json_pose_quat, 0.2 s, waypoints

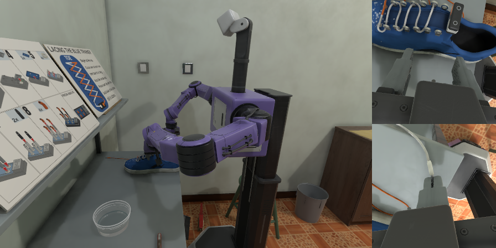R 340 -263 49, -2 2 -100, -87 -50 0, 2. L 426 -13 113, 1 -61 -79, -100 -2 1, 60. Base. Camera 379 862 567, -11 -94 -31, -99 10 2
{"right": {"position": [0.340, -0.263, 0.049], "rotation": [0.005, -0.866, 0.500, 0.012], "gripper": 0.002}, "left": {"position": [0.426, -0.013, 0.113], "rotation": [0.230, 0.678, -0.659, 0.228], "gripper": 0.060}, "base": [0.000, 0.000, 0.000]}

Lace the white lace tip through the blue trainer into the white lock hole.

{"right": {"position": [0.353, -0.223, 0.025], "rotation": [0.022, -0.785, 0.619, 0.024], "gripper": 0.000}, "left": {"position": [0.426, -0.012, 0.113], "rotation": [0.231, 0.673, -0.663, 0.231]}}
